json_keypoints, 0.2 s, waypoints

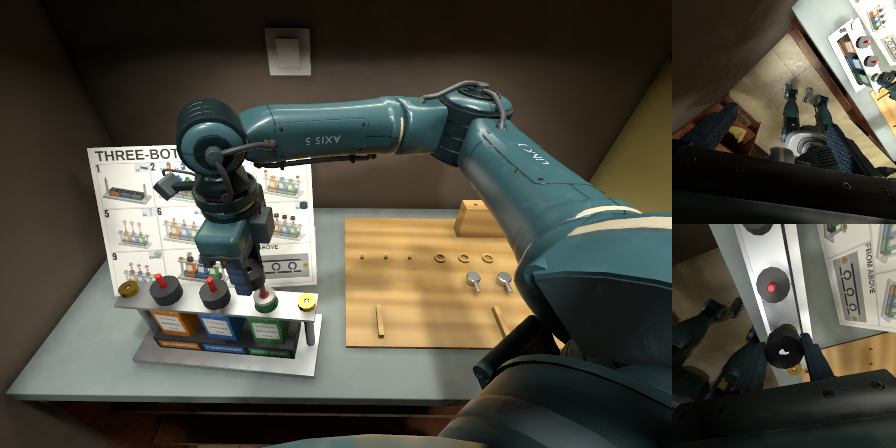R 408 -114 199, 1 0 -100, 77 -64 0, 41. L 331 253 542, 0 0 -100, 0 -100 0, 110. Base. Head -35 41. Camera 98 -48 549, 61 -43 -66, -58 -82 0
{"right": {"points": [407.5, -114.4, 319.1, 384.7, -94.6, 199.0, 431.5, -133.7, 199.2]}, "left": {"points": [331.0, 253.1, 662.1, 331.0, 188.1, 542.1, 330.9, 318.1, 542.1]}, "base": [0.0, 0.0, 0.000], "head": [-0.614, 0.721]}

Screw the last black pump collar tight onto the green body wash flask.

{"right": {"points": [403.8, -117.9, 316.2, 384.1, -100.7, 196.1, 424.7, -134.6, 196.3]}, "base": [0.0, 0.1, 0.000], "head": [-0.611, 0.720]}
